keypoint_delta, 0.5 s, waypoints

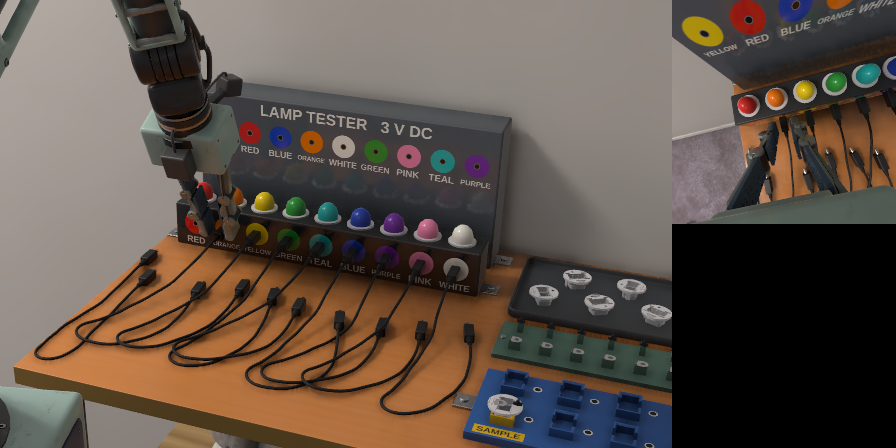R -138 555 1193, 14 91 40, 95 0 -32, 22. Camera 610, 1 42 91, 100 -2 0

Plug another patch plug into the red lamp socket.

R442473461522500493480500507
